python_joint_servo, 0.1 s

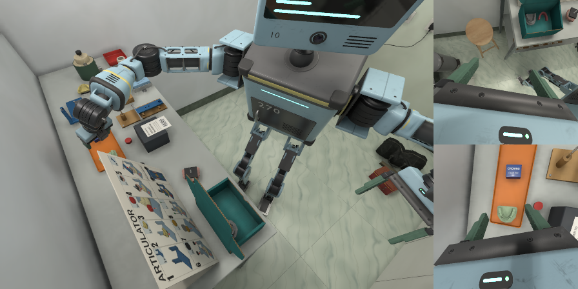R joints 120 59 -95 74 -112 96 105, 560 -562 133, 0 -44 -90, -100 2 0, 79. L joints 112 85 -55 125 -71 85 0, 404 336 283, 36 -35 -86, -70 -71 0, 110. Torso joints 424. Base. Camera 753 93 781, -51 -31 -80, -53 85 1
right.servo_j([2.088, 1.026, -1.663, 1.289, -1.961, 1.681, 1.826])
right.gripper.move(0.079)
left.servo_j([1.947, 1.479, -0.962, 2.185, -1.240, 1.485, 0.005])
left.gripper.move(0.110)
torso.move(0.424)
base.move(0.000, 0.000, 0.000)

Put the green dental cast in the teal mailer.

right.servo_j([2.037, 0.970, -1.659, 1.175, -1.950, 1.676, 1.929])
left.servo_j([1.946, 1.479, -0.962, 2.185, -1.239, 1.483, 0.004])
